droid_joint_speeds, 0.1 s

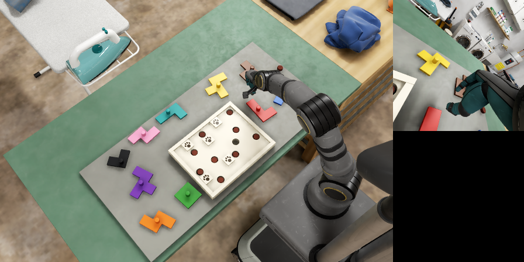R joints -19 24 -36 115 27 9 -9, 517 -112 72, 0 0 -100, 90 -43 0, 18, tips 13 18 104, 13 62 106, 5 36 62. Torso joints 564. Base. Camera 4 559 1323, 36 -29 -89, -67 -75 -3

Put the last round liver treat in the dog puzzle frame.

[1.14, 0.25, 0.55, -0.52, 0.18, 0.18, -0.44, 0.77, 0.000, 0.000, 0.000, 0.000, 0.000, 0.000, 0.000, 0.000, 0.000, 0.000, 0.000, 0.000, 0.00]
